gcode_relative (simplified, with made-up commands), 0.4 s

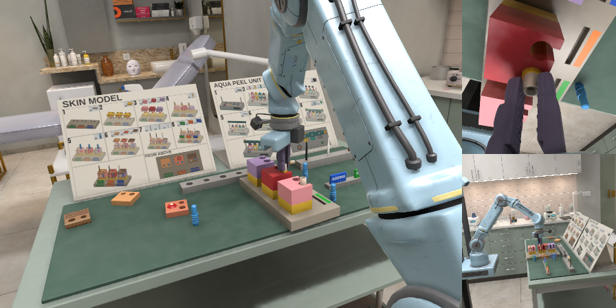R 569 -87 112, 0 0 -100, 56 -83 0, 13. Camera -77 265 409, 89 -30 -34, -34 -94 -7

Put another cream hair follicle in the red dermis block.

G91 G1 X-0.1 Y0.1 Z-5.0 A0.0 B0.0 C0.0 S7.2
